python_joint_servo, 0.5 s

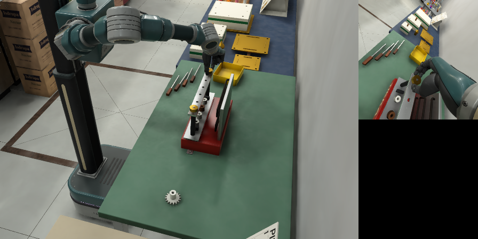R joints 122 25 -129 90 -27 42 126, 541 27 197, 0 0 -100, 10 100 0, 26, tips 15 25 124, 24 65 125, 7 66 126, -10 40 66, -22 40 59. Torso joints 643. Base. Camera 733 -1131 918, -20 74 -65, 96 27 1
arm.servo_j([2.135, 0.430, -2.258, 1.576, -0.478, 0.726, 2.199])
arm.gripper.move(0.026)
arm.move_thumb(0.015, 0.025, 0.124)
arm.move_index(0.024, 0.065, 0.125)
arm.move_middle(0.007, 0.066, 0.126)
arm.move_ring(-0.010, 0.040, 0.066)
arm.move_little(-0.022, 0.040, 0.059)
torso.move(0.643)
base.move(0.000, 0.000, 0.000)

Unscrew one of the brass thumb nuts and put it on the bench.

arm.servo_j([1.873, 0.211, -2.012, 1.045, -0.498, 1.571, 1.316])
arm.gripper.move(0.008)
arm.move_thumb(0.017, 0.045, 0.118)
arm.move_index(0.023, 0.056, 0.123)
arm.move_middle(0.006, 0.055, 0.122)
arm.move_ring(-0.010, 0.040, 0.063)
arm.move_little(-0.020, 0.040, 0.056)
base.move(0.000, 0.000, -0.001)
